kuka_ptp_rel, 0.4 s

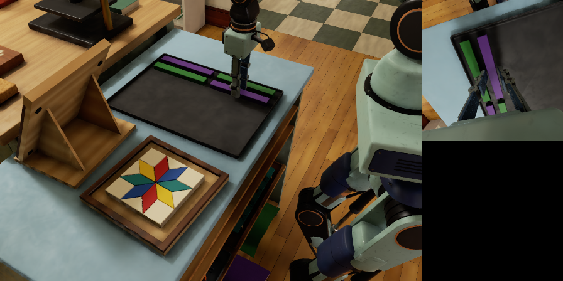R joints 35 40 6 120 -11 20 -5, 383 -208 37, 1 0 -100, 27 96 0, 32. Torso joints 405. Base. Camera 253 678 689, 17 -70 -70, -97 -23 0

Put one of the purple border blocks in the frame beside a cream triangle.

PTP_REL {A1 -0.20, A2 0.07, A3 -0.11, A4 -0.21, A5 -0.16, A6 0.42, A7 -0.06}
GRIP(17.9)
